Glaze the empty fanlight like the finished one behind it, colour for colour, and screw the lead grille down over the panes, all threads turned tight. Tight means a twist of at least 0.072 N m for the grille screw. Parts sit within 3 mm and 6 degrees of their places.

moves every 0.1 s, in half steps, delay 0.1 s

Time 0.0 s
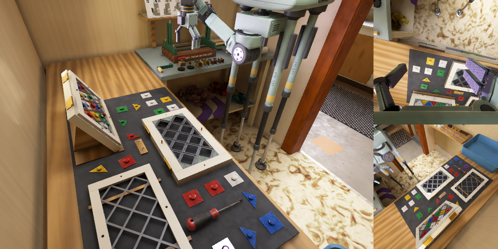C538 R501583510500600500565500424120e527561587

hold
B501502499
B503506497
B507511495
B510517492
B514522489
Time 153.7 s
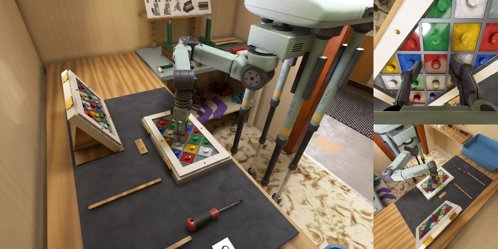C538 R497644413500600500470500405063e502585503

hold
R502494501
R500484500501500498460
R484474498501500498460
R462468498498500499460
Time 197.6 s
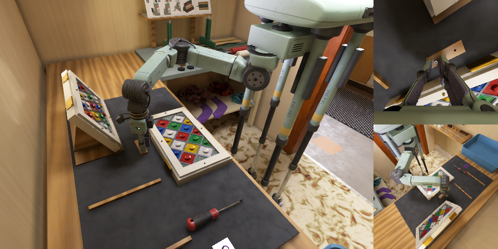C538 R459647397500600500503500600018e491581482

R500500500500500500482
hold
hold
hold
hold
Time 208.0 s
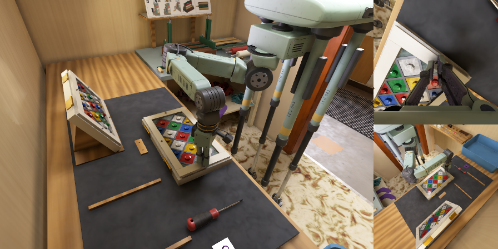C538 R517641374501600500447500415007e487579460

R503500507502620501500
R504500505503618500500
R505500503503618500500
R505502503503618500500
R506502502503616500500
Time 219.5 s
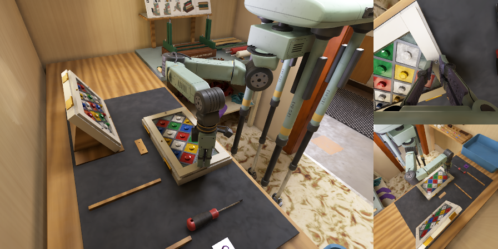C538 R516641374500600500513500401015e486589458

R503500495498384499500
R505500493498380499500
R505500496499382502500
R507500497499384502500
R506500499500400500500
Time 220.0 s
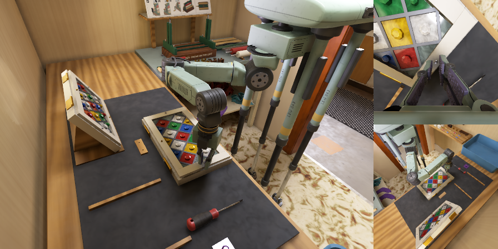C538 R517641372500600500594500466015e486593456

R506500499500416500484
R503500500500444500500
R500500500500472500500
R502500501500488500500
hold
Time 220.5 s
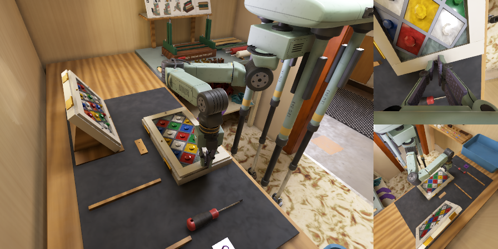C538 R518641372500600500598500520008e486594455

hold
R500500500500528500500
R497500500500560500500
R496500502501588498500e500498503
R494500501501604498500
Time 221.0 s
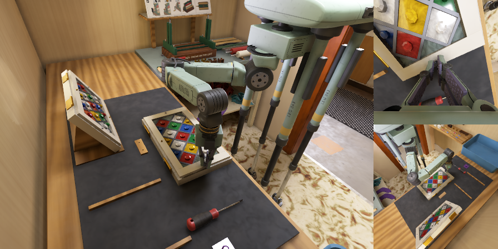C538 R518641372500600500600500493007e486593456

R495500504500614500500
R495500504500618500500
R495500507500618500500
R497500508503618500500e501488506
R497500508503618500500e501488506
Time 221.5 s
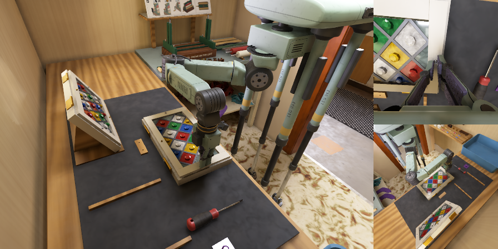C538 R516641373500600499543499410007e486591458

R500500507503620500500e501488506
R501500508502618501500
R503500507502616501500
R503500507501618498500
R505500506501616498500
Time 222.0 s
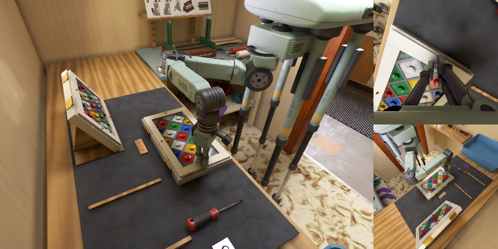C538 R517641375500600500439500421007e486587459

R505500506503616500500e503480500
R507500505503620500500e502482501
R506500502503618500500e502480497
R507500500503616500500
R507500500503620500500
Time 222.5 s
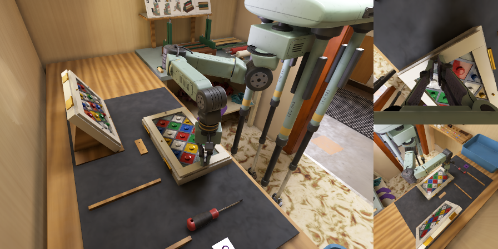C538 R518641375501600500401501516007e487582460

R506500499502618501500
R507500497502620501500
R505500496503620500500e503476495
R503500495501620498500
R501500496501616498500
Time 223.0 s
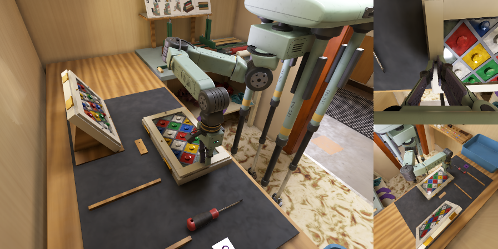C538 R519641374500600500469500595007e488574459

R501500496501620498500
R499500494502618501500
R498500496502604501500e507474493
R498500496501586498510
R498500499501556498507
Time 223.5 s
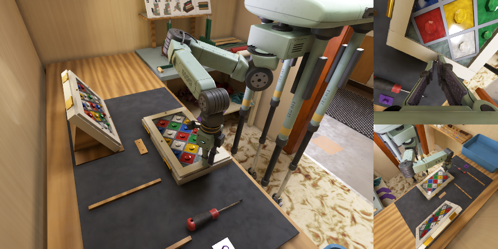C538 R519641373500600500565500576007e490566458

R500500500500528500500
R500500500500512500500
hold
hold
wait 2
R501500498500472503500
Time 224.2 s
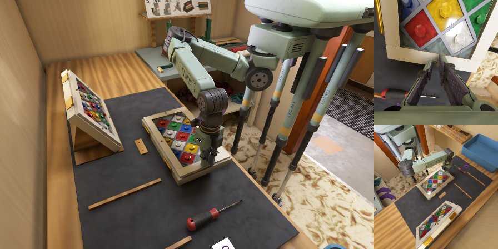C538 R519641373501600500579499562015e491564457

R503500500500440503500
R503500502500414500500
R501500506500396500500
R500500507500386500500e490534507
R501500506500382500500
